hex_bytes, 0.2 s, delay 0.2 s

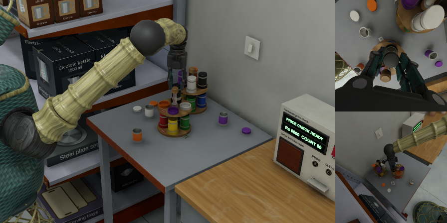R 48 1022 1948, 0 100 0, 99 0 -15, 38. Base. Camera 1223, 0 51 86, 100 -1 0

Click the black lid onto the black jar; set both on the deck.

80380782A800800800869800800800
